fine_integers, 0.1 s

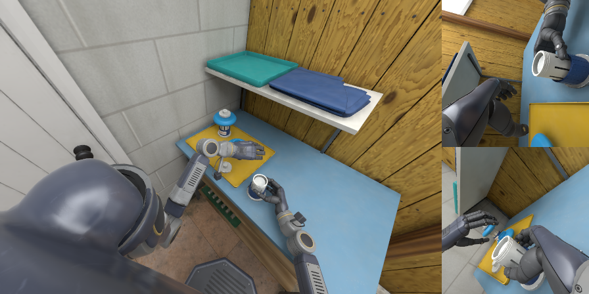R 465 72 72, 11 99 -9, 99 -11 0, 53, tips 15 12 124, 21 80 125, 4 81 125, -12 85 122, -28 80 109. L 540 160 140, 68 -2 -74, -26 93 -27, 72, tips 15 -4 125, 22 -90 125, 4 -90 126, -13 -91 121, -27 -89 109. Base. Camera 101 44 648, 59 37 -72, 53 -85 0
46501,7184,7168,-13556,-12231,-12410,5318,1492,1219,12440,2116,8017,12532,371,8057,12535,-1203,8520,12159,-2770,7980,10923,53987,16016,13997,-4468,23668,-2067,7169,1521,-352,12459,2152,-9019,12546,390,-9022,12571,-1288,-9110,12118,-2652,-8862,10925,0,0,0

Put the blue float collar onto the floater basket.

46498,7181,7191,-13534,-12189,-12402,3805,1595,4989,11446,2057,6102,12179,462,6916,12283,-1229,7903,12130,-2781,7761,10928,57744,19856,12983,-8090,24989,-1590,7172,1524,-333,12457,2148,-9040,12544,394,-9042,12573,-1284,-9130,12118,-2751,-9259,10825,5,-4,-1
